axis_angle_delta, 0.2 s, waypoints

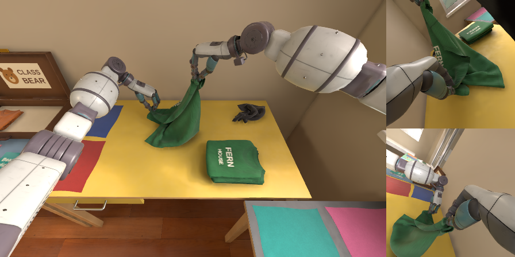R 796 -16 1084, 18 31 -93, 46 81 36, 0, tips 19 48 154, 29 65 155, 6 65 154. L 871 229 848, 0 -7 -100, -2 100 -7, 0, tips 22 -53 153, 29 -72 154, 6 -67 154. Base. Head 0 48. Camera 203 0 1423, 67 0 -74, 0 -100 0

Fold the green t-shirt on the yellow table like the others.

right position: -0.2 -0.3 0.9; rotation: 0.59 0.76 -0.26 0.1; thumb: 0.7 3.6 -1.7; index: 0.0 -2.5 -1.2; middle: 0.1 -1.1 -0.5
left position: -0.9 2.0 3.1; rotation: -0.55 -0.04 0.83 3.6; gripper: 0.0; thumb: 0.4 -3.3 -1.5; index: 0.0 2.1 -0.9; middle: 0.0 1.1 -0.5
base: 0.0 0.0 0.0
head: 0.1 0.0
